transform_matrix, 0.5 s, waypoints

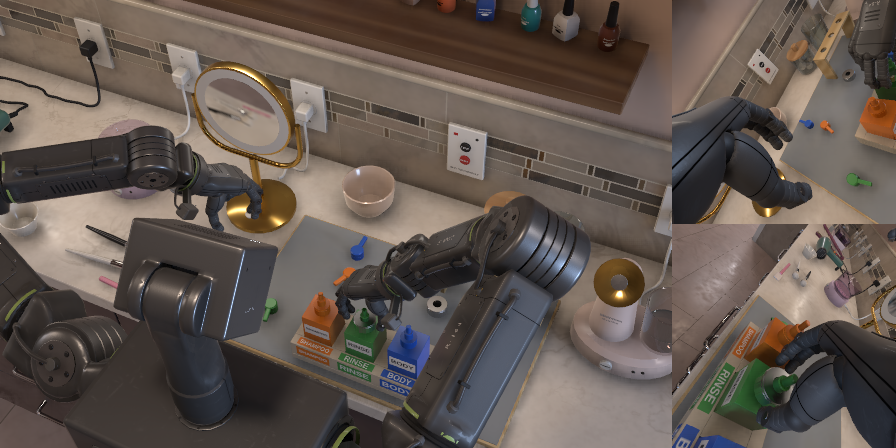R 425 8 991, 0 0 -100, 10 100 0, 44, tips 12 11 105, 20 67 106, 6 67 106, -8 34 55, -18 33 50. L 424 219 1129, 0 0 -100, -86 50 0, 44, tips 13 -11 105, 20 -67 106, 5 -67 105, -8 -34 56, -18 -33 49. Base. Camera -331 -415 2192, 57 34 -75, 46 -89 -6
right matrix: -0.995 0.095 0.003 0.425 0.095 0.995 -0.001 0.008 -0.003 -0.001 -1.000 0.991; gripper: 0.044; thumb: 0.012 0.011 0.105; index: 0.020 0.067 0.106; middle: 0.006 0.067 0.106; ring: -0.008 0.034 0.055; little: -0.018 0.033 0.050
left matrix: -0.503 -0.865 0.000 0.424 -0.865 0.503 0.000 0.219 -0.001 0.000 -1.000 1.129; gripper: 0.044; thumb: 0.013 -0.011 0.105; index: 0.020 -0.067 0.106; middle: 0.005 -0.067 0.105; ring: -0.008 -0.034 0.056; little: -0.018 -0.033 0.049
base: 0.000 0.000 0.000

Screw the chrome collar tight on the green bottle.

right matrix: -0.670 -0.742 0.000 0.425 -0.742 0.670 0.002 0.008 -0.002 0.001 -1.000 0.991; index: 0.020 0.068 0.106; ring: -0.008 0.034 0.056; little: -0.018 0.033 0.049
left matrix: -0.503 -0.865 0.001 0.424 -0.865 0.503 0.001 0.219 -0.001 0.000 -1.000 1.129; thumb: 0.013 -0.010 0.105
